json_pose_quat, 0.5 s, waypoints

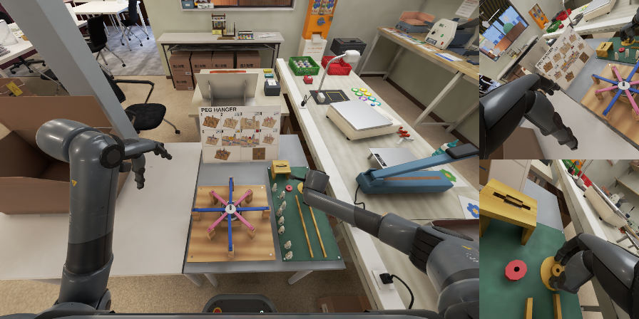R 607 -321 20, 0 0 -100, 88 -47 0, 34, tips 17 21 124, 26 71 125, 6 72 125, -13 40 67. L 459 254 343, -1 1 -100, -94 34 1, 96, tips 17 13 122, 29 -106 123, 6 -107 125, -18 -107 121. Base. Head 0 49. Camera 128 0 760, 66 0 -75, 0 -100 0
{"right": {"position": [0.607, -0.321, 0.020], "rotation": [0.001, 0.859, 0.513, 0.001], "gripper": 0.034, "thumb": [0.017, 0.021, 0.124], "index": [0.026, 0.071, 0.125], "middle": [0.006, 0.072, 0.125], "ring": [-0.013, 0.040, 0.067]}, "left": {"position": [0.459, 0.254, 0.343], "rotation": [0.003, 0.576, -0.817, -0.006], "gripper": 0.096, "thumb": [0.017, 0.013, 0.122], "index": [0.029, -0.106, 0.123], "middle": [0.006, -0.107, 0.125], "ring": [-0.018, -0.107, 0.121]}, "base": [0.000, 0.000, 0.000], "head": [-0.002, 0.848]}

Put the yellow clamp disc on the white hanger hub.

{"right": {"position": [0.607, -0.320, 0.018], "rotation": [0.001, 0.858, 0.513, 0.000], "gripper": 0.022, "thumb": [0.017, 0.029, 0.123], "index": [0.026, 0.066, 0.124], "middle": [0.006, 0.067, 0.125], "ring": [-0.013, 0.040, 0.065]}, "left": {"position": [0.459, 0.254, 0.342]}}
